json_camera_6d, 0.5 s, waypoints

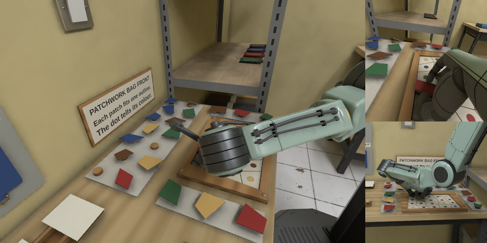R 69 90 576, -26 53 80, 63 -54 56, 15, tips 23 32 128, 23 80 131, 8 54 76, -14 52 68. Base. Camera 384, -4 -85 -53
{"arm": {"position": [0.069, 0.090, 0.576], "rotation": [-0.735, -0.650, 0.193, 0.626, -0.541, 0.561], "gripper": 0.015, "thumb": [0.023, 0.032, 0.128], "index": [0.023, 0.080, 0.131], "middle": [0.008, 0.054, 0.076], "ring": [-0.014, 0.052, 0.068]}, "base": [0.000, 0.000, 0.000]}

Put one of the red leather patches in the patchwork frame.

{"arm": {"position": [0.069, 0.090, 0.576], "rotation": [-0.736, -0.649, 0.193, 0.625, -0.543, 0.561], "gripper": 0.019, "thumb": [0.023, 0.030, 0.129], "index": [0.023, 0.083, 0.131], "middle": [0.008, 0.053, 0.076], "ring": [-0.014, 0.052, 0.068]}, "base": [0.000, 0.000, 0.000]}
